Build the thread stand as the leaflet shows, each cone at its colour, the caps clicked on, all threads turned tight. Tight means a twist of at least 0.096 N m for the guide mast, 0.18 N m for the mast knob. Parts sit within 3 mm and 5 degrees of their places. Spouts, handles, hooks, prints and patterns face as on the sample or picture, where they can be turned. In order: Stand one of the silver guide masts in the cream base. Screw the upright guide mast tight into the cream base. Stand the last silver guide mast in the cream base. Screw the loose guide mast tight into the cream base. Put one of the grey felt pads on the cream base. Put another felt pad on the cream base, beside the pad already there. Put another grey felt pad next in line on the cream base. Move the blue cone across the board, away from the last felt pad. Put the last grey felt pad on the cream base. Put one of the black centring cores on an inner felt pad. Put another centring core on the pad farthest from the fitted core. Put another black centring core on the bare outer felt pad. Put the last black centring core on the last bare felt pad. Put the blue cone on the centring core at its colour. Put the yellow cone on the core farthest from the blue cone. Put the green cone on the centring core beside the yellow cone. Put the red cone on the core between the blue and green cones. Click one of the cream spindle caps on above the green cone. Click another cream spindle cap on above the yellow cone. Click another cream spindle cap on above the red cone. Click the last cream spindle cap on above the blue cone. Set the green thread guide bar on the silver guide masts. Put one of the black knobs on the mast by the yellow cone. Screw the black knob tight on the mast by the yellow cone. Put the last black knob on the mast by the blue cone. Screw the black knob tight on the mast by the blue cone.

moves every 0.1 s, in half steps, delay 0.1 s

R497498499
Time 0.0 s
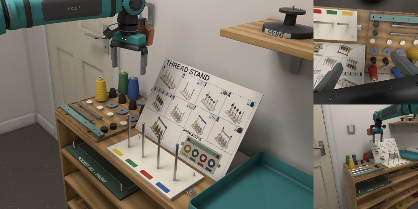C528 R479605505500600500414500552110

E498510
E492532
E486556
E483566
E486554
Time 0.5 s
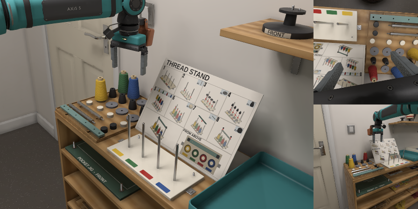C528 R479605505500600500414500552110

hold
hold
hold
hold
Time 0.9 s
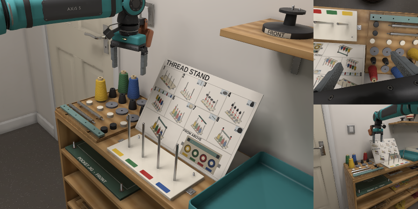C528 R479605505500600500414500552110

hold
hold
R496490493505502497500
R493482488512504493500
R490468476523506484500
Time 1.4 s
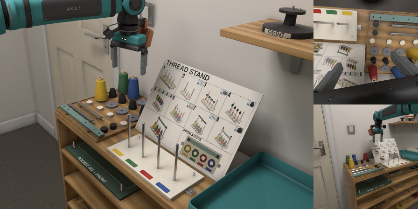C528 R479604505501600501415500552110

R485456465533510477500
R483442454543512471500
R479436449549514466500
R480432449550516463500
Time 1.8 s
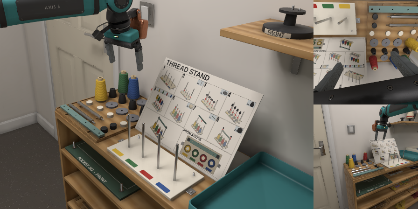C528 R477597498514597521418500557110

R480432448551516461500
R480432447549516458500
R481432446548516457500
R479432447547516456500
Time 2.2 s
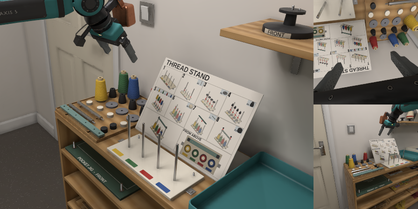C528 R474586490539580546424500565110

R480434446546516458500
R483438448542516460500
R484444454536514463500
R489456466528510469500
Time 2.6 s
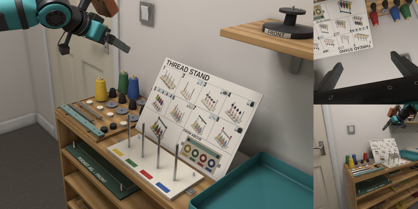C528 R471574481560553559430500571110

R491470475519506477500
R497484486
R498492493504502496500
hold
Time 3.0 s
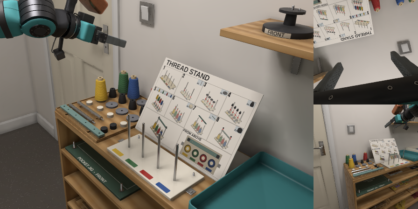C528 R469570477568538562433500574110

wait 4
R498498496
hold
hold
hold
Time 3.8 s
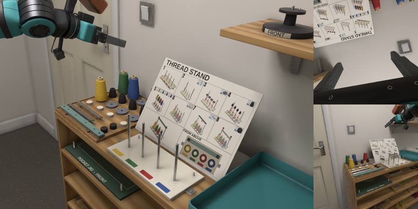C528 R469569477569538562433500574110

hold
R500492500
R497492503500496500500
R491502516499488501500
R482522529496476504460
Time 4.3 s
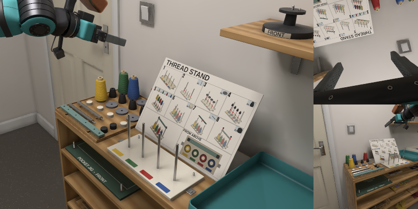C528 R469569477568538563432500573110

R473554549492460506460
R464584563489448508460
R459608578487440509460
R454618583487434509460
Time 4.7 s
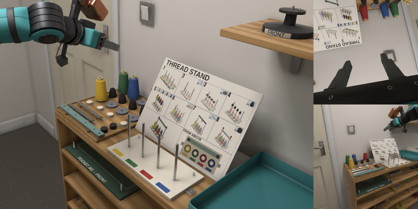C528 R464579486550544574417501555057

R455624583486432508475
R455624581486432507500
R453624583484432503500
R452622582484432502500
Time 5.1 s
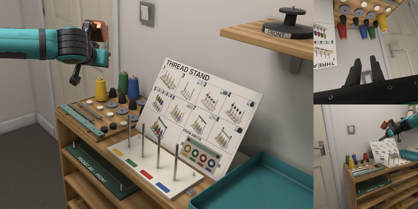C528 R457601501517553583402500519021

R453622582484434500500
R453624582484434501500
R454622580484436499500
R456620578484436498500
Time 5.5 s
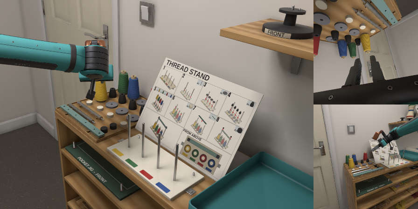C528 R449622515485561578402501480021

R459614572487440495500
R461608569487444493500
R464598558489452495500
R470584549491460495500
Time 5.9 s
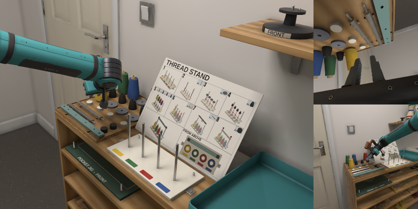C528 R442642528462568563415501447021

R479560534495470497500
R485540524497480498500
hold
R495506503
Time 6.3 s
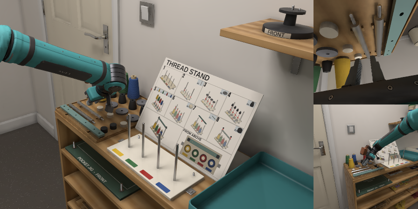C528 R439653535453571553426500433021

hold
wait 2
R500504500
R499510499
R499524499
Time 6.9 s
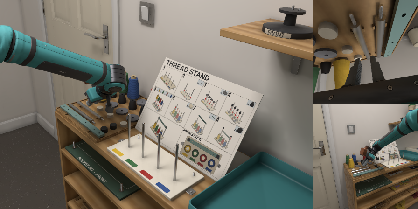C528 R438654535453571553426500433021

R497534497
R499540499
R499540499
R499528499
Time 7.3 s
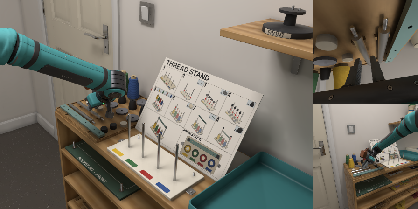C528 R438660535452571553426500433021

R497518500
hold
hold
R499498499
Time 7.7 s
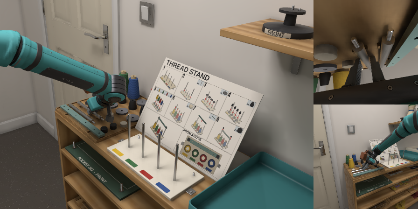C528 R438664535452571553426500433021

hold
hold
R499498499500500500486
hold
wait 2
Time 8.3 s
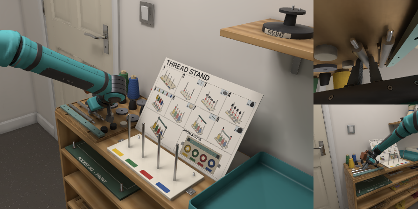C528 R438664535452571553426500433015

R499494499499500499500
R500486497
R508472491494500495500
R517456481487500488500
R532442467478500477500
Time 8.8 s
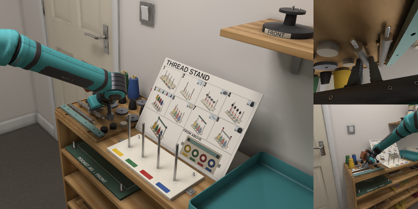C528 R439661534454573551426500433015

R547432454469502469500
R560430446460502464500
R568430440455502460500
R570434436452502457500
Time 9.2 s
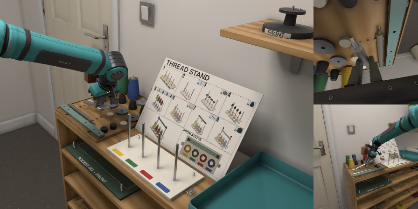C528 R448650526468588535425500434015

R570438436452502458500
R570442436452502458500
R572444436450502456500
R572446435450502457500
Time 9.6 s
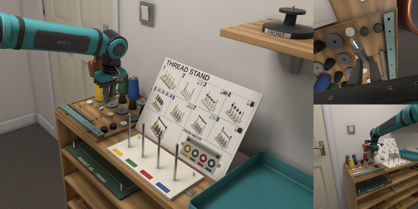C528 R460640515493599509425500434015

R571450437450502457500
R569458435450504457500
R570464436450504457500
R570474436451502459500
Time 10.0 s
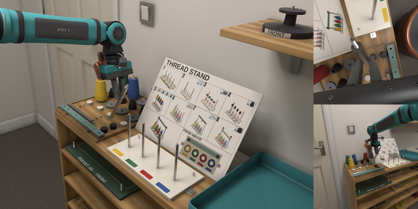C528 R473632504518596479423500436015

R571482437451502459500
R564492441455502463500
R553500451460502467500
R537506463471500476500
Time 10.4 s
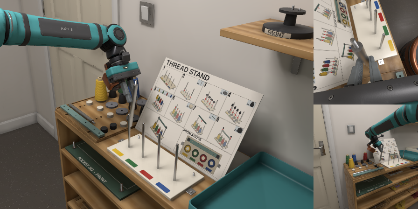C528 R485630493538580454422500437015

R523512478480500486500
R510512488489500494500
R502510494
R498504499
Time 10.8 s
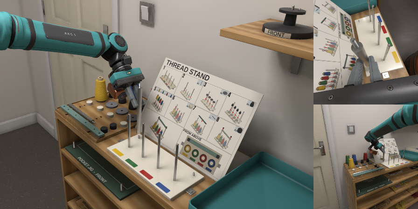C528 R489632489544571445422500437015

hold
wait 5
R496496499
hold
hold
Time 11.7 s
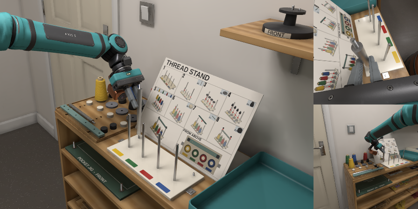C528 R489632489544571445422500437015

hold
R498498499
hold
R498500499501500498500
R499504502
R499506502
R499508502
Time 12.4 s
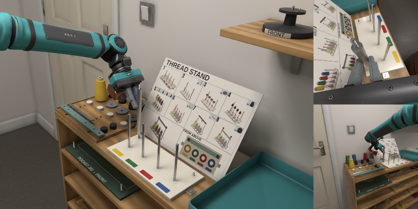C528 R489633489545571445422500437015

R498510499
R497510497
R497510497
R498510499
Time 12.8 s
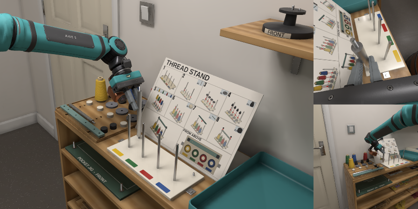C528 R489635490545571445422500437015

R498510499
R498508499
R498496499
hold
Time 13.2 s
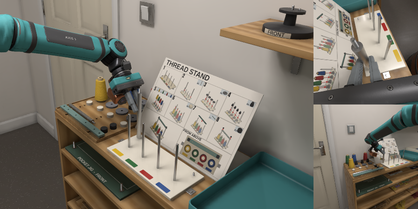C528 R489636489545571445422500437015

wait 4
R497498500500500500511
hold
hold
hold
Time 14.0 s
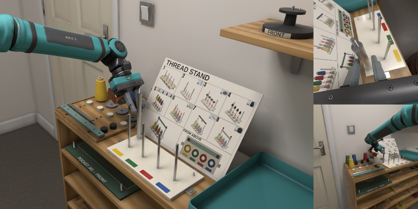C528 R489636490545571445422500437026

R498496499502496501500
R498492499505492504500
R498488499511482509500
R498480499517468517500
R498474499523454525500
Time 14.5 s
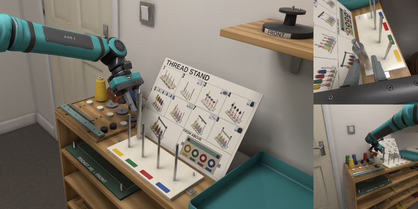C528 R489636490545573449425500434026

R499466499526442534500
R499464499526436538500
R499466498524432542500
R500472500520432546500
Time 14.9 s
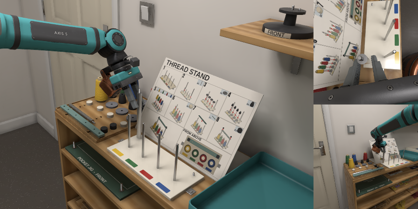C528 R489631489543587474449499414026

R500478500515432548500
R500484500510432547500
R498488498504436546500
R498490498501444540500
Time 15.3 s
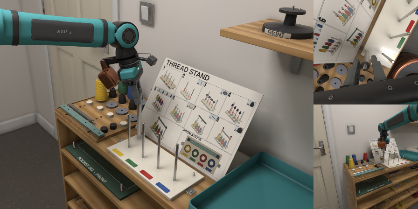C528 R490627489522598497488500401026

R498492500499458530500
R498494500499474520500
R496496499499486510500
hold
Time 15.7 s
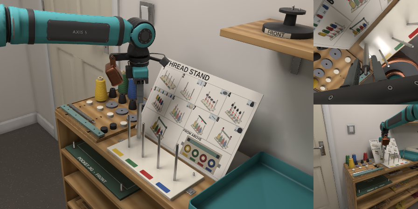C528 R490626490502600501517500401026

hold
hold
R498498500498500500482
hold
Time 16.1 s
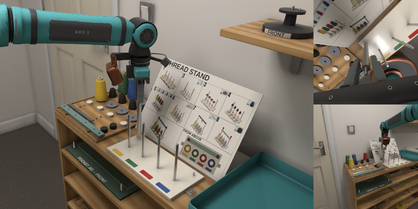C528 R489626489500600500519501402026

hold
hold
R498496500500514500500
R498496500500552500500
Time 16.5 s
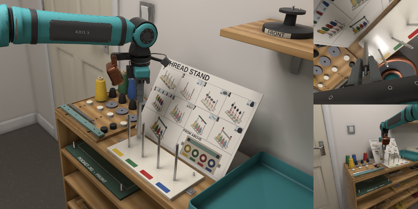C528 R490626489500600500519500402015

R498498500500590500500
R498498500500616500500
R498496500500624500500
R498498499500624500500
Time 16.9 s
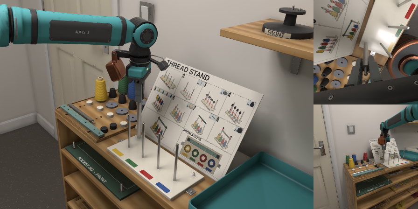C528 R490626489500600500467500406015

R497498499500624500500
R497496500500624500500
R497496500500626500500
R497496501500626500500
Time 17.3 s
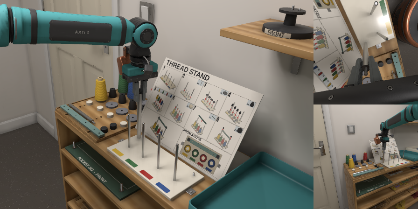C528 R490626489500600500411500454015

R497498501500626500500
R498498500500624500500
R498498500500624500500
R498498500500626500500
